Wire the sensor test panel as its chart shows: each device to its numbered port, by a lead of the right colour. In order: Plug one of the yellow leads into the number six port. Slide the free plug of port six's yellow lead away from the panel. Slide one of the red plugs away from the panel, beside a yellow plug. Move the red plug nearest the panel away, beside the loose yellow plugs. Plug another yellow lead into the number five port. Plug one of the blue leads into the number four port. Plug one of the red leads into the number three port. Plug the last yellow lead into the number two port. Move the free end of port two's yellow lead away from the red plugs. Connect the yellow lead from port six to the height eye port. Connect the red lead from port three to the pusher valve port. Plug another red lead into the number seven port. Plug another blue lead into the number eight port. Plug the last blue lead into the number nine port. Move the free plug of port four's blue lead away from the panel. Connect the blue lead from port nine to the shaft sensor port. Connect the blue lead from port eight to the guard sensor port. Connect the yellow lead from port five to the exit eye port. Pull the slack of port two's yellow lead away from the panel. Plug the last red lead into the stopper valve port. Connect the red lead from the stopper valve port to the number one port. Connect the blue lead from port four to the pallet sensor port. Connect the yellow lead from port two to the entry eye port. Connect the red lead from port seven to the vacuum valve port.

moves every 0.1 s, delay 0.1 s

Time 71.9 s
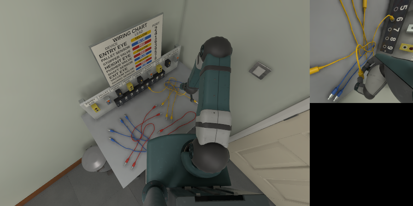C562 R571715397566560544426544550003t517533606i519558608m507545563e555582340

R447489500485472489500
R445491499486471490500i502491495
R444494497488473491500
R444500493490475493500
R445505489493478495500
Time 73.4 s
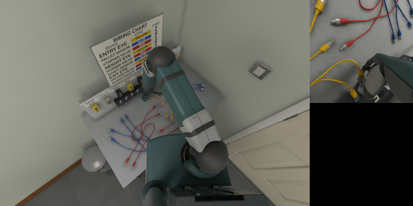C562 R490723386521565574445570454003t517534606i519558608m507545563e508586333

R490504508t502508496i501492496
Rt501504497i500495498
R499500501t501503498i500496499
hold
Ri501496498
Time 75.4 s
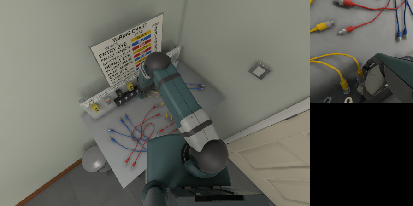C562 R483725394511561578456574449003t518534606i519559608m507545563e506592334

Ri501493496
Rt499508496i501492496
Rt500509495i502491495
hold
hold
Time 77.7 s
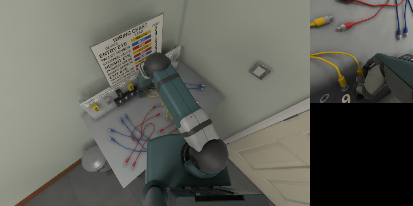C562 R481725396511561578456574449005t521532606i518559608m507545562e505593334

R501500499t497498500i499505500m500498507
Ri500501500m500500506
R499497498t499500499i500501500m500500505
R498493494
R497489489500499500500
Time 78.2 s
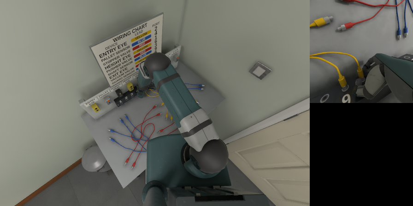C562 R481725396511561578456574448014t518526607i517567608m507543572e505593334

R497484486500499501500m500500501
R496483481500503503500
R494485477499510506500
R490490473499516510500
R484495469498522514500
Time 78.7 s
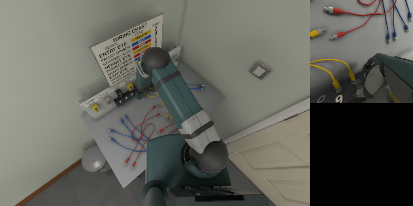C562 R479717387512562577450571451015t518525606i517568608m507543574e504583329

R480499467496527517500
R477501466495530520500
R476502466494530521500
R476501466493529522500
R476502466492528522500
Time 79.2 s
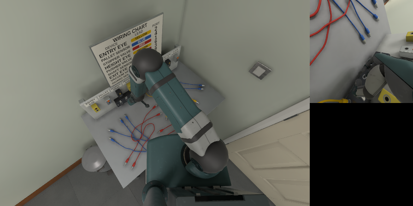C562 R469717369526574563413546482015t518525606i517568608m507543574e497579322

R476505465490528523500
R477509466489527523500
R478512467489525522500
R481517471489521520500
R485521478491516515500
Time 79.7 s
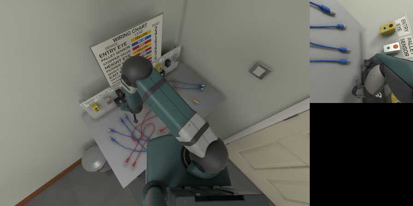C562 R457721351516592535403508525015t518525606i517568608m507543574e489582317

R490522485494510510500
R494520492497505506500
R498514496
R500507498
hold
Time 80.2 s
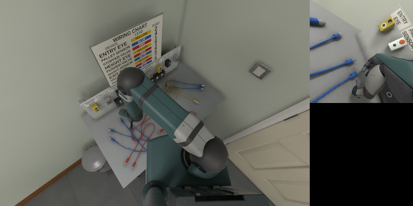C562 R452731343506597524409495541015t518525606i517568608m507543574e484593316

hold
hold
R499500500507493499500
R499500499515486498500
R499501498520482497500
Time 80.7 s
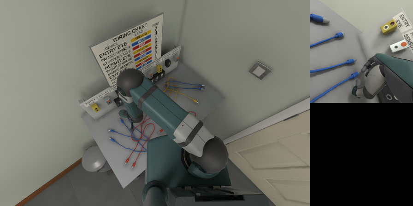C562 R452732343505595531406493534015t518525606i517568608m507543574e483594316

R498502499523480496500
R498503499523481496500
R499504499521484496500
R500508499515489497500
R501512499508495499500
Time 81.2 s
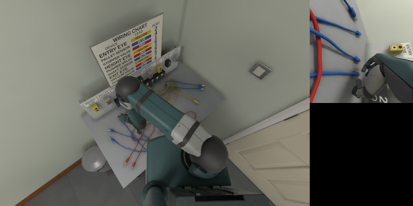C562 R451732344495576565400494499015t518525606i517568608m507543574e480602315

R501512500
R502510500
R501506500
R501503499
Rt501499501
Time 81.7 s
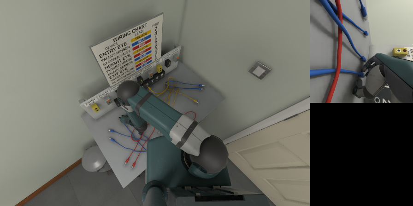C562 R451737344494573568400494497015t516526605i517568608m507543574e479609316

hold
Rt501504501i500495500
R500501500
R500500500i501495500
Ri501495500
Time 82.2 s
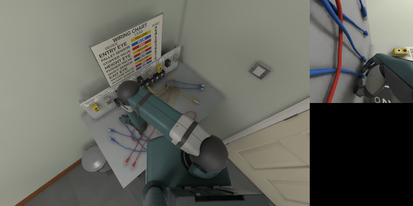C562 R451737344494573568400494497010t516529606i518564608m507543574e479609315

Rt502502500i501495500
R500500500t501499499i500499499
Rt501503498i500497497m500500498
Rt501507497i501494496m500500497
Rt501505499i501495498m500500497
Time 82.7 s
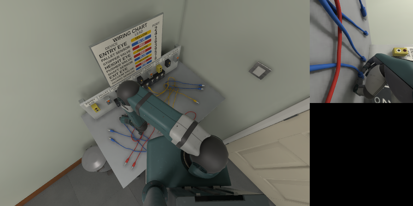C562 R451737344494573568400494497007t517530605i518561607m507543573e479609315

R500499500t501502500i501497500m500500497
R501498500i500496500m500500497
R501495500500500499500t500502500m500500497
R502491501501499498500t500503499i501495498m500500497
R505487504503497494500
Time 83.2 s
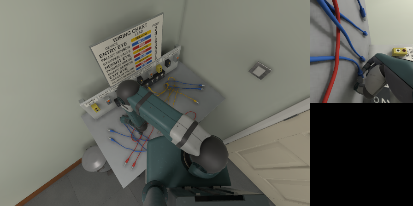C562 R451735344494573568400495496003t518533606i518559608m507543568e480608315

R510487507505495489500t500503499i501494498m500500497
R515489512507492483500
R521491516508489478500
R525493519508486475500t500504498i501494496m500501498
R528494521508484474500t500505498i502493496
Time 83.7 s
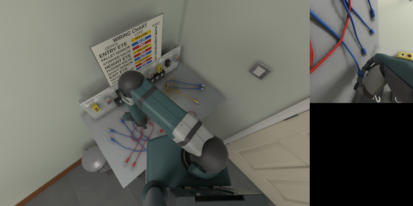C562 R459729350503565576405525482003t518533606i518559609m507543564e483598317

R529493524506483474500t500506497i502492495m500501499
R529492528505483474500t500507497i502491495
R529490532503484477500t500508496i501490494
R528489534501487480500t500509496i501489494
R523491534500490485500
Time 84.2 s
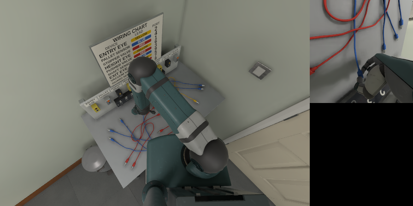C562 R474725364505555583435565461003t518533606i519558608m507545563e493588324

R516494533499493489500t500509495
R507499529499497493500t500508496i502491494
R499503524i502490493
R495505518500500499500t500505497i502492495m500501499
R493504513t499503498i501494497
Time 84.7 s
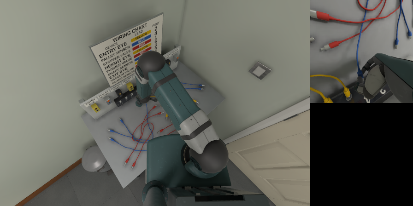C562 R478723378506555583448573455003t518533606i518558608m507545563e500587329

R495502506
hold
R500500500
hold
hold
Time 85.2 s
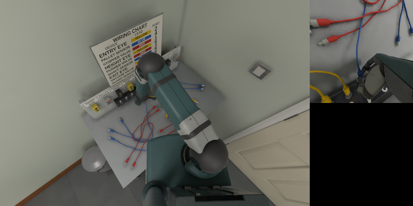C562 R476725381506555583448573455004t518533606i518559609m507546562e500589330

hold
R497499503
R495499506499499499500
R495499507
R495499507
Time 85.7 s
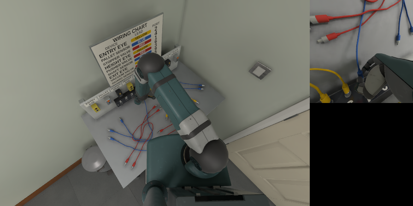C562 R475724383505556583449573454004t518533606i518559609m507546562e500589330

R495499506
R495500505
R496500505
R496500505i502493496
Rt499505498i502492495
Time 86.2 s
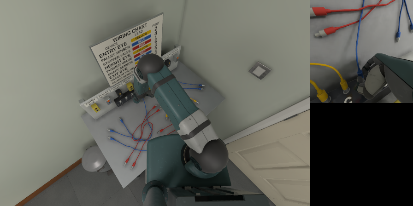C562 R473724386505556583450573454004t518533606i518558608m507546562e500590330

R498499503500500500500t499506497
Rt498507497i501491495
Ri501490494
Rt499509496i502489494
hold
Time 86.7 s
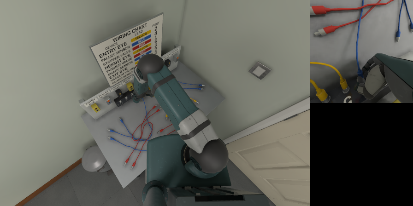C562 R472724386505556583450573454004t518533606i518558608m507546562e499591330

Rt499511494i502487492m500499501
R497501504t500517490i502482487
R495501506t501519489
R493501508i498484489
R491500510i501482487
